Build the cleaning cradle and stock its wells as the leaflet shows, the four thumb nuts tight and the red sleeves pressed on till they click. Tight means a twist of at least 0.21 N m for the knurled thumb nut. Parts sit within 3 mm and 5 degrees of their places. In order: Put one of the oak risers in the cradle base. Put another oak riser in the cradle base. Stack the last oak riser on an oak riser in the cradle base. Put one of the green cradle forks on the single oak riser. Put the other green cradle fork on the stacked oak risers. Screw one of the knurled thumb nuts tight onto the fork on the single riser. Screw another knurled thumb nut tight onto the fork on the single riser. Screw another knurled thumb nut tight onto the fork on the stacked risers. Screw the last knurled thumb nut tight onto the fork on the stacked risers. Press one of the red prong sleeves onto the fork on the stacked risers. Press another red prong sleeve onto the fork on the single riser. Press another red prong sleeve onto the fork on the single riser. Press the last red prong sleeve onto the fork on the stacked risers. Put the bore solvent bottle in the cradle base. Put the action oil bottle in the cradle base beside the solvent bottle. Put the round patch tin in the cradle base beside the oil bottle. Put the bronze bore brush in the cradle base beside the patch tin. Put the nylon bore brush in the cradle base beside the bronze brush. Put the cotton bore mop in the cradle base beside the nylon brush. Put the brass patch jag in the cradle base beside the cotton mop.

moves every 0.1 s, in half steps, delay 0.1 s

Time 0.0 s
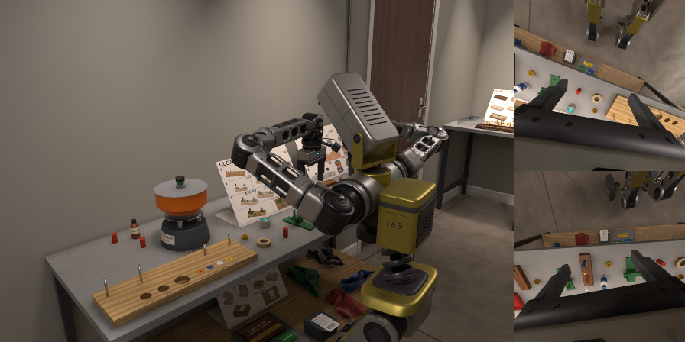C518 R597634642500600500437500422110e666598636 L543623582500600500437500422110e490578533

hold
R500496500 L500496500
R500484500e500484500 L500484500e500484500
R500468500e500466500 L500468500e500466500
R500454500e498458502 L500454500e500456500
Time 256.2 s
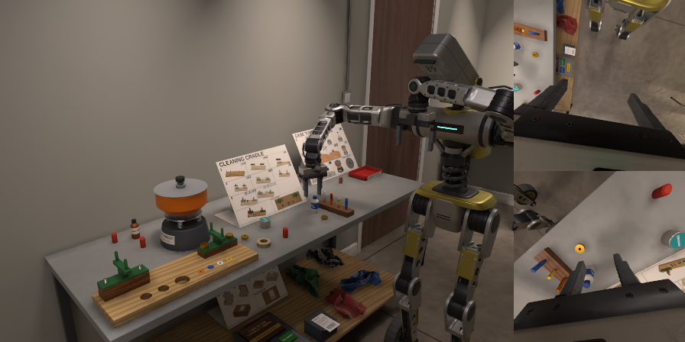C518 R555663657500600500407500463051e586586718 L637598606500600500567500425110e677552546

R551556517500472498500
R538550513500478498500
R525544509500486500500
R515534504500492500500
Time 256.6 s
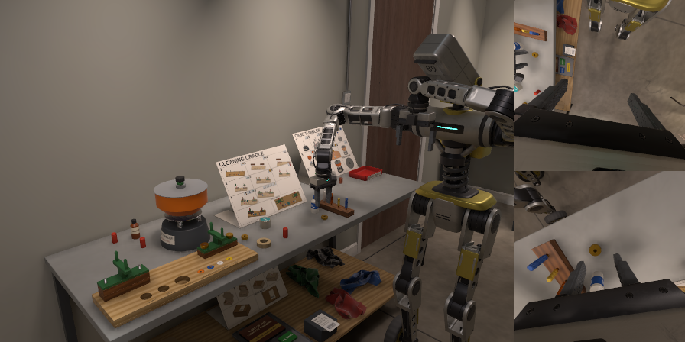C518 R566676661500600500417500444051e588588722 L637598606500600500567500425110e677552546

R506524501500496500500
hold
hold
R498500500
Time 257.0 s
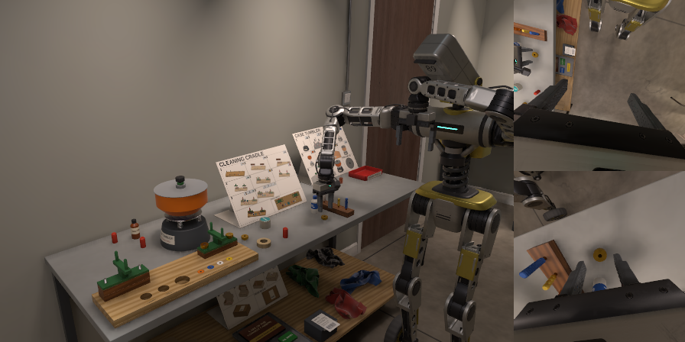C518 R568681662500600500419500441051e587589721 L637598606500600500567500425110e677552546

hold
R500504500
R500518500
R498536502
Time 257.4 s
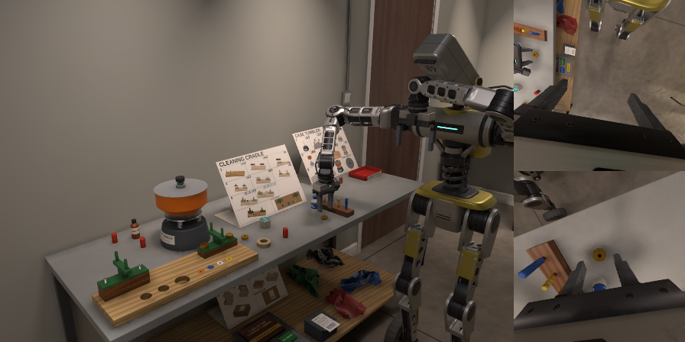C518 R568681662500600500419500441051e587589720 L637598606500600500567500425110e677552546

R498542502
R498538500e487502482
R500530500
R498518500
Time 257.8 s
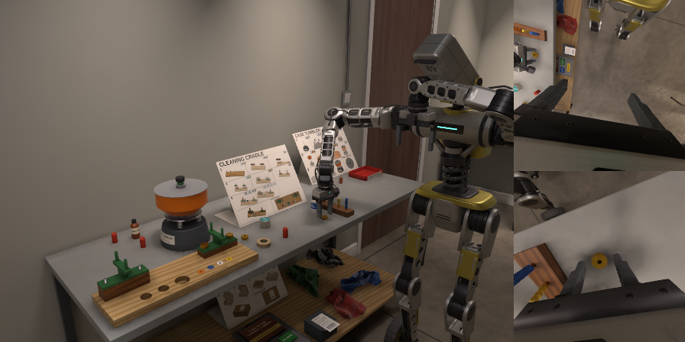C518 R567690662500600500419500441051e584591716 L637598606500600500567500425110e677552546

R500510500
hold
hold
R500500502500500500460
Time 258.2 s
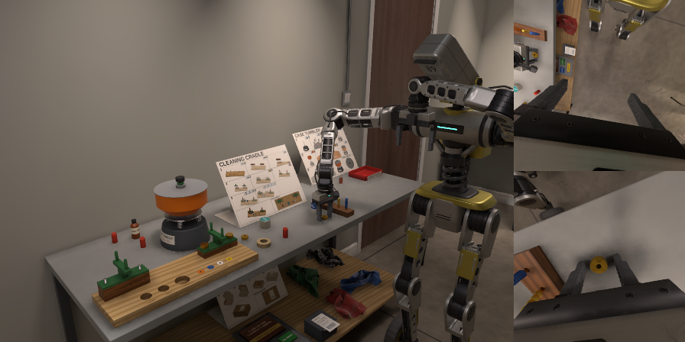C518 R567692662500600500419500441051e584591715 L637598606500600500567500425110e677552546

R500500502500500500460
R500500500500500500460
R500500500500500500490
R500500500500500500490
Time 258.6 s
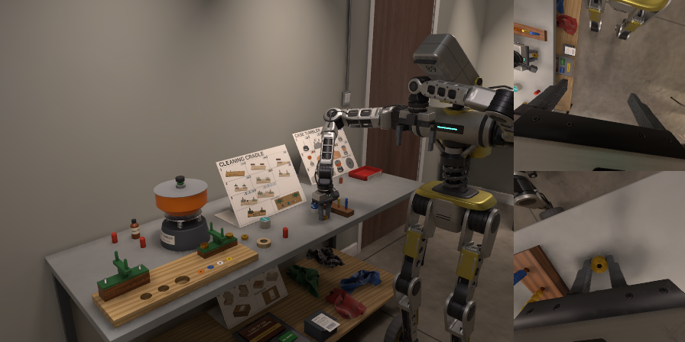C518 R567692662500600500419500441028e584591715 L637598606500600500567500425110e677552546

R500500500500500500490
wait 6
R500500498
hold
hold
hold
R500482500
R496460501
R481438497500496500500
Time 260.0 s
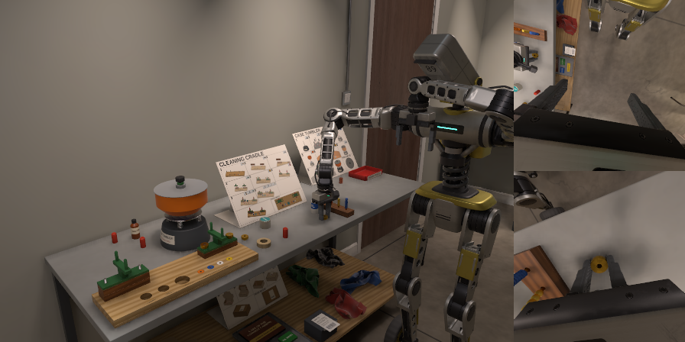C518 R567691662500600500419500441028e584591716 L637598606500600500567500425110e677552546

R465424493500490500500
R446422489500482500500
R432426487500478500500
R425432486500478500500
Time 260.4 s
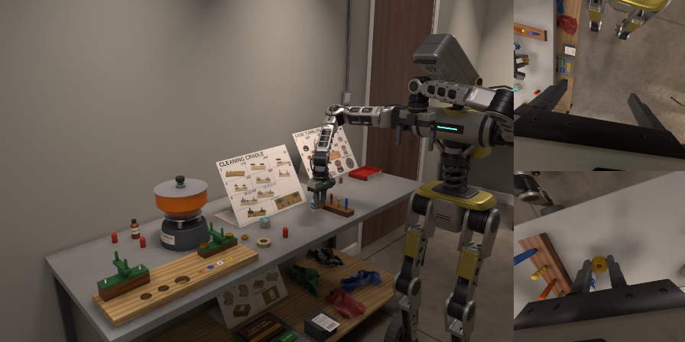C518 R560676661500600500424500435028e587588719 L637598606500600500567500425110e677552546

R423436487500478500500
R428442488500478500500
R436450489500480500500
R448458491500484502500e486484470
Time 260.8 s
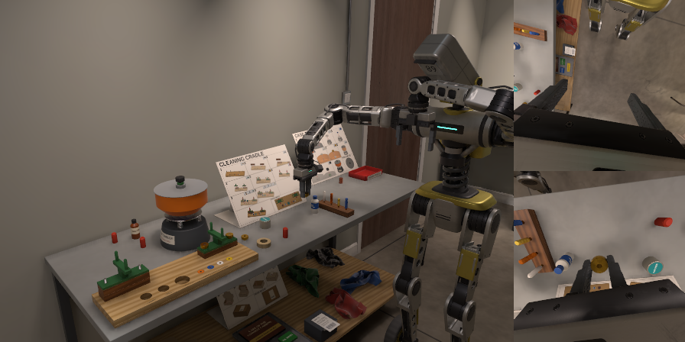C518 R542660657500600500437500422028e582585713 L637598606500600500567500425110e677552546

R460468491500488502500
R471478494500492500500
R481486497500494500500
R492492499
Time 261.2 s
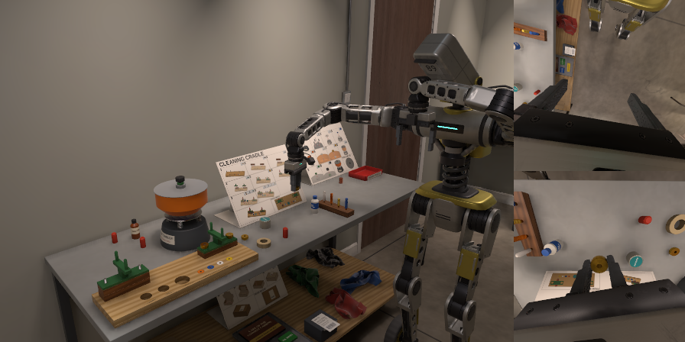C518 R534654656500600500444500417028e580583708 L637598606500600500567500425110e677552546

hold
hold
hold
B501500500
B504500500
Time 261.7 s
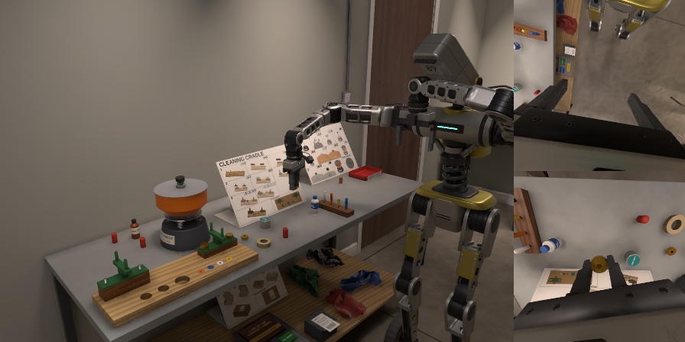C518 R533653656500600500445500416028e580583708 L637598606500600500567500425110e677552546

B509500500
B516500500
B522500501
B529500501
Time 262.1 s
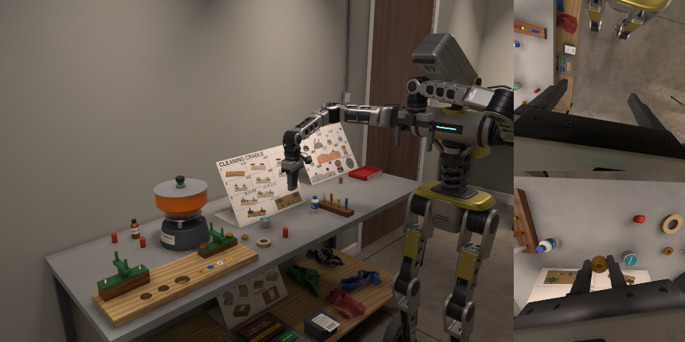C518 R530653653500600500445500417028e576583704 L633598603500600500567500425110e672552542

B535500501
B540500500
B545500501
B550500501
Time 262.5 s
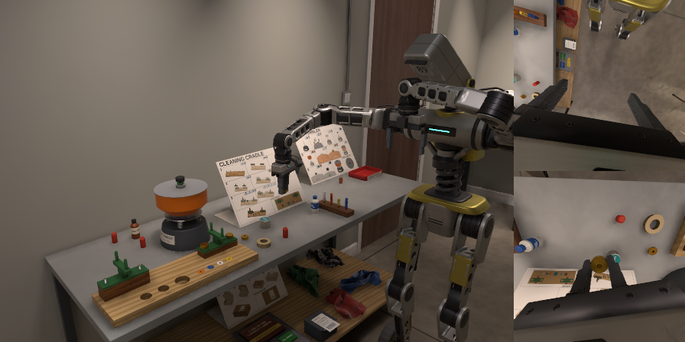C518 R520653643500600500445500416028e567583696 L623598593500600500567500426110e663552534

B555500501
B559500501
B563500501
B566500501
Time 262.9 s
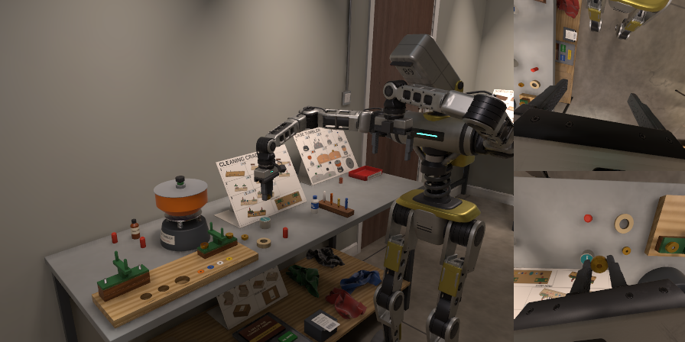C518 R499653624500600500445500416028e543583675 L603598575500600500567500426110e641552513

B568500501
B570500502
B571500502
B572500501
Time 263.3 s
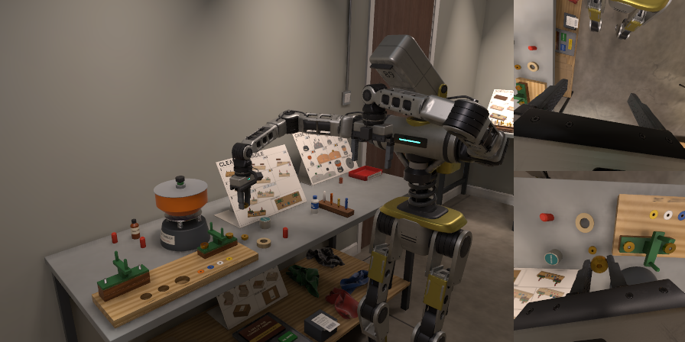C518 R480653606500600500446500416028e526583659 L584598557500600500567500426110e624552498

B572500501
B572501502
B571501502
B570500501
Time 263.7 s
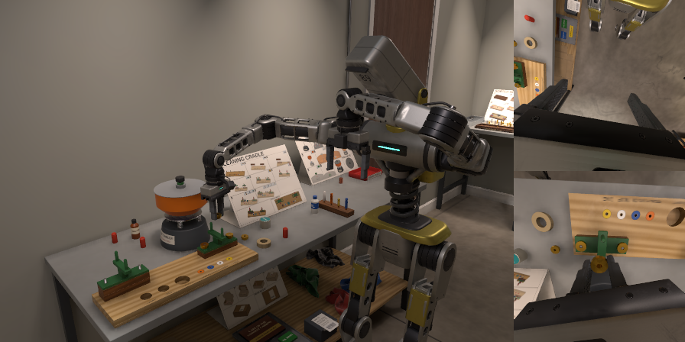C518 R456653584500600500446500416028e502583637 L560598535500600500568500426110e601552476

B567500501
B564500501
B561500501
R500498500 B557500501
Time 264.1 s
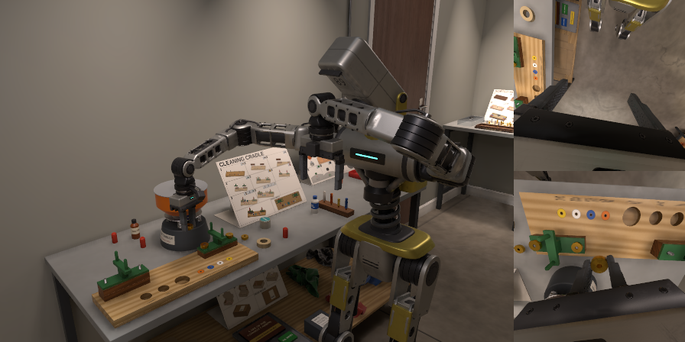C518 R434653563500600500446500416028e480583617 L539598515500600500568500427110e580552456

B553500501
B548500501
B543500501
B538500501
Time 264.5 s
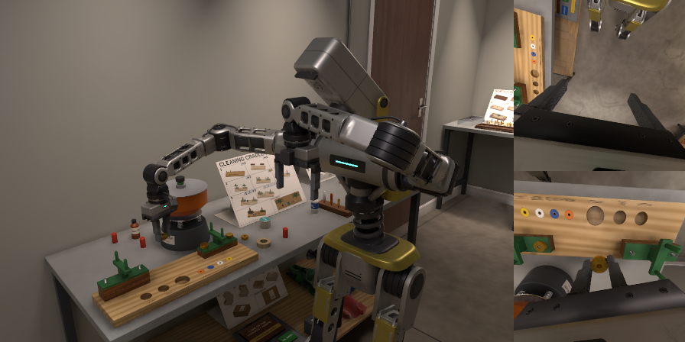C518 R417653546500600500447500415028e463583600 L521598499500600500568500427110e563552440

B532500501
B526500500
B519500500
B513500500
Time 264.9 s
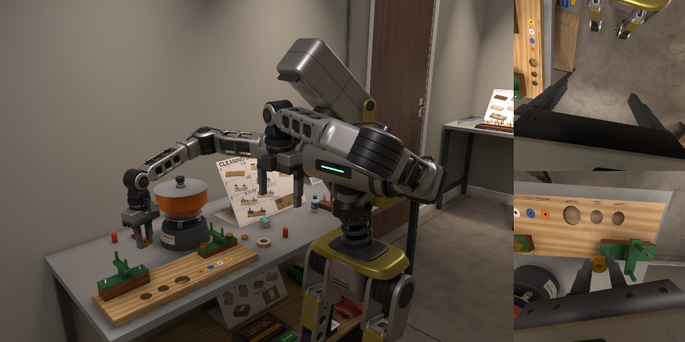C518 R406653536500600500447500415028e452583590 L511598489500600500568500427110e552552430

B507500500
hold
hold
hold
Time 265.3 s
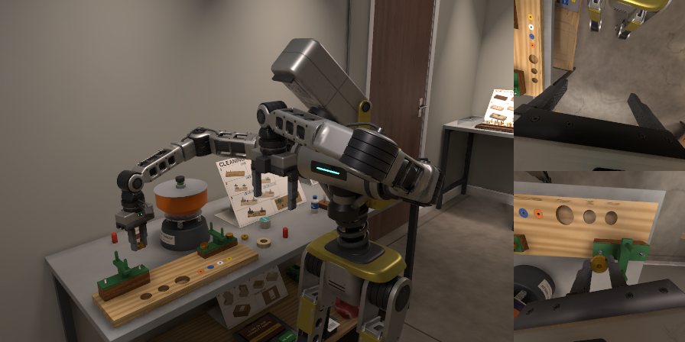C518 R403653534500600500447500415028e449583587 L508598486500600500568500427110e549552427

hold
R498502500
R494516503
R491532505500502500500
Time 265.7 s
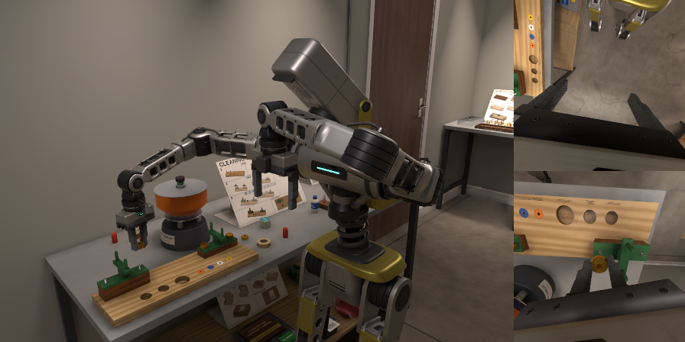C518 R403653534500600500447500415028e449583588 L508598486500600500568500427110e549552428

R489540506
R491542505
R496532503
R498520500
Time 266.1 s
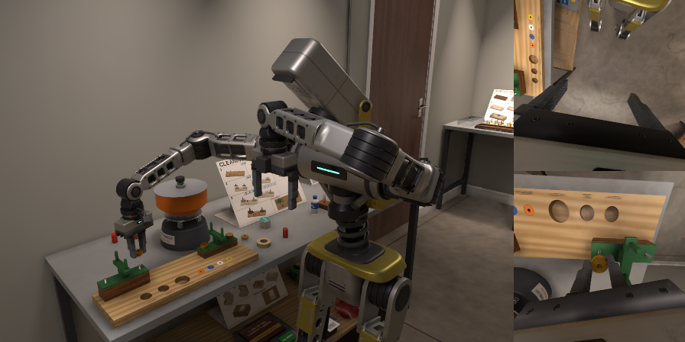C518 R401661535500600500446500416028e448585585 L508598486500600500568500427110e549552428

R500510500
hold
hold
hold
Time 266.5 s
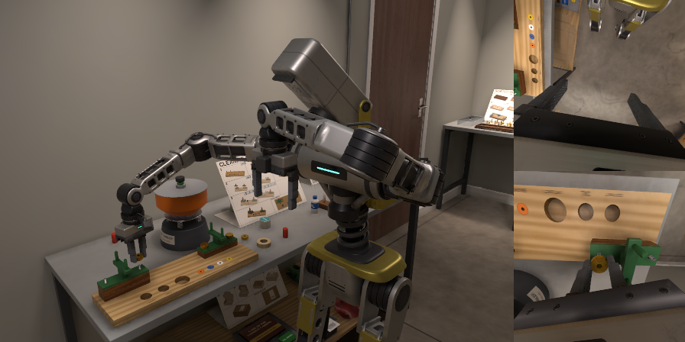C518 R401664535500600500446500416028e448586585 L508598486500600500568500427110e549552428

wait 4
R500510500
R500522502
R500524500
R498520500
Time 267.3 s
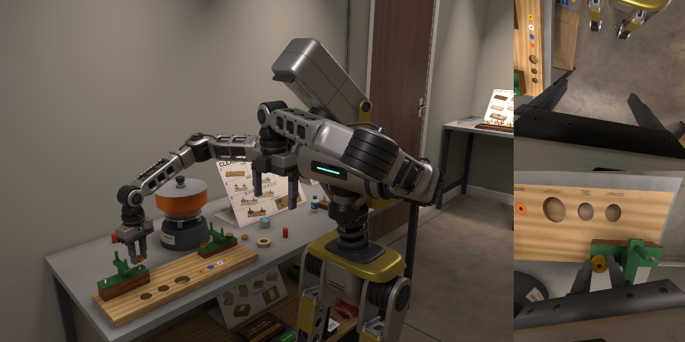C518 R401667535500600500446500416028e448587584 L508598486500600500568500427110e549552428

R500514500
R500508500
R500504500
hold
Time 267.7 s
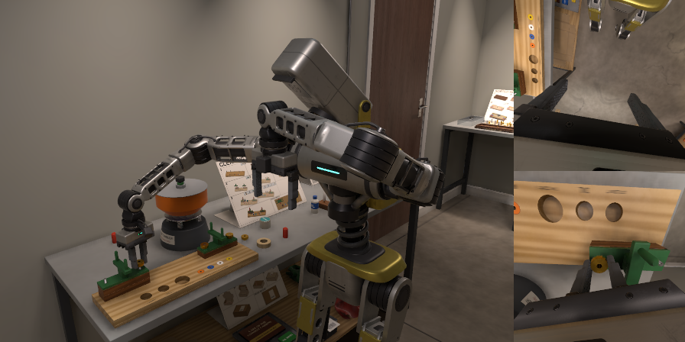C518 R401670535500600500446500416028e448588583 L508598486500600500568500427110e549552428

hold
hold
R500504500
R500508500502506500500
R500506500502532500500
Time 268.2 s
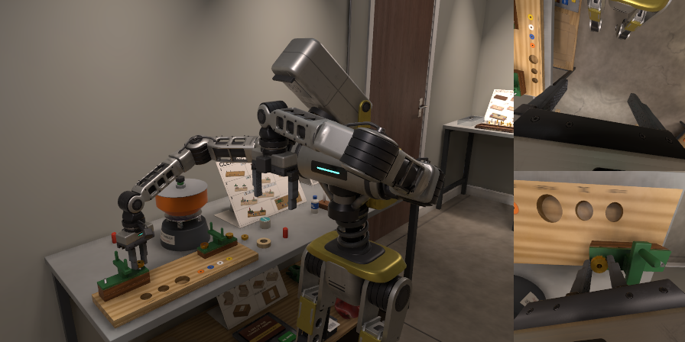C518 R401671535500600500446500416028e448588583 L508598486500600500568500427110e549552428

R500502500500562500500
R500500500500586500500e500492498
R500500500500602500500
R500500500500608502500
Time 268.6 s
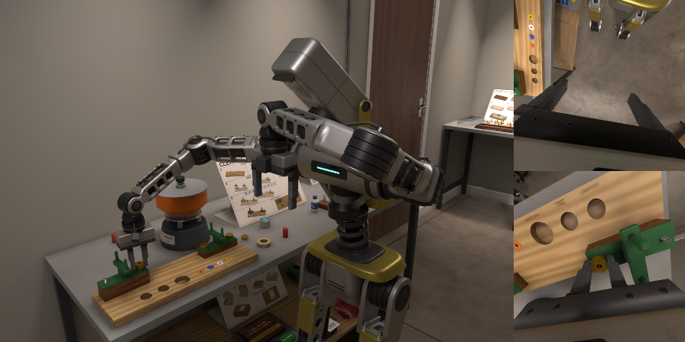C518 R401671535500600500411500454028e447588582 L508598486500600500568500427110e549551428

R500500500500608502500
R500500500500596502500
R500500500500576502500e498496498
R500500500500544500500
